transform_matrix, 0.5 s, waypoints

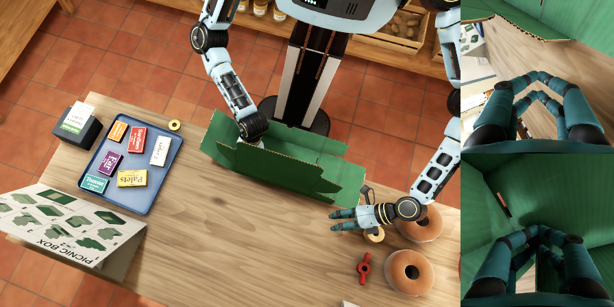R 425 -100 878, 8 -2 -100, 34 94 1, 0, tips 18 -4 129, 19 5 129, -19 6 130, -19 -6 130. L 555 228 920, 31 -68 -67, -26 61 -74, 0, tips 18 6 131, 19 -5 131, -19 -5 132, -19 5 132. Base. Camera 797 9 1960, -31 -15 -94, -35 94 -3
right matrix: -0.939 0.335 0.083 0.425 0.334 0.942 -0.021 -0.100 -0.085 0.008 -0.996 0.878; gripper: 0.000; thumb: 0.018 -0.004 0.129; index: 0.019 0.005 0.129; middle: -0.019 0.006 0.130; ring: -0.019 -0.006 0.130
left matrix: -0.913 -0.265 0.311 0.555 -0.408 0.613 -0.677 0.228 -0.011 -0.745 -0.667 0.920; gripper: 0.000; thumb: 0.018 0.006 0.131; index: 0.019 -0.005 0.131; middle: -0.019 -0.005 0.132; ring: -0.019 0.005 0.132
base: 0.000 0.000 0.000

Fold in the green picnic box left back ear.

right matrix: -0.940 0.333 0.077 0.423 0.331 0.943 -0.030 -0.103 -0.083 -0.003 -0.997 0.865; thumb: 0.019 0.019 0.115; index: 0.019 -0.029 0.104; middle: -0.019 -0.028 0.104; ring: -0.019 0.028 0.104
left matrix: -0.913 -0.265 0.309 0.516 -0.407 0.619 -0.672 0.206 -0.013 -0.739 -0.673 0.916; thumb: 0.018 -0.003 0.127; index: 0.019 0.011 0.123; middle: -0.019 0.010 0.123; ring: -0.019 -0.011 0.123
